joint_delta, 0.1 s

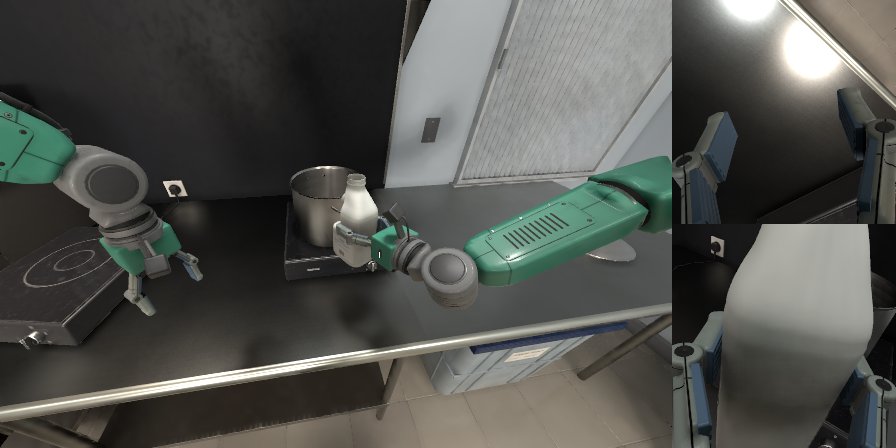R joints 109 39 52 134 -17 64 119, 524 -103 206, 87 48 -9, 48 -88 0, 70. L joints 150 17 19 119 -37 -42 91, 429 249 154, 0 0 -100, -80 60 0, 72. Torso joints 385. Base. Camera 132 -10 486, 81 -10 -58, -12 -99 0

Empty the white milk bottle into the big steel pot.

R541566487482501423499491 L500500499501500501500500 B500500500
